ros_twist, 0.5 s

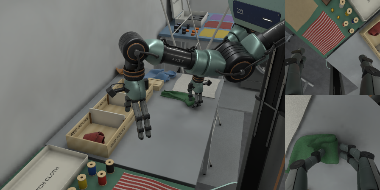R 122 -335 21, -1 -18 -98, 5 98 -18, 34, tips 0 -26 145, 12 25 147, -12 25 147. L 613 97 312, 0 0 -100, 0 -100 0, 126, tips 0 75 145, 12 -74 147, -12 -74 147. Base. Camera 850 755 800, -32 -81 -50, -93 38 -1

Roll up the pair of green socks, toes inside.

right_twist: {linear: {x: 0.001, y: -0.006, z: 0.000}, angular: {x: -0.18, y: 0.01, z: 0.00}}
right_gripper: {position: 0.020}
right_thumb: {thumb_x: 0.000, thumb_y: 0.011, thumb_z: -0.003}
right_index: {index_x: 0.000, index_y: -0.009, index_z: -0.003}
right_middle: {middle_x: 0.000, middle_y: -0.012, middle_z: -0.001}
left_twist: {linear: {x: 0.000, y: 0.000, z: 0.000}, angular: {x: 0.00, y: 0.00, z: 0.00}}
left_gripper: {position: 0.126}
left_thumb: {thumb_x: 0.000, thumb_y: 0.000, thumb_z: 0.000}
left_index: {index_x: 0.000, index_y: 0.000, index_z: 0.000}
left_middle: {middle_x: 0.000, middle_y: 0.000, middle_z: 0.000}
cmd_vel: {linear: {x: 0.000, y: 0.000}, angular: {z: 0.000}}
